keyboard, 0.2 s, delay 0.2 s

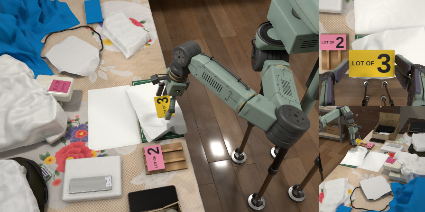R 17 931 770, -27 96 -5, -17 0 99, 100. Camera 1053, 0 77 64, 100 0 0

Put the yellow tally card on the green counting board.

> a6 f34 w25 l2 x2
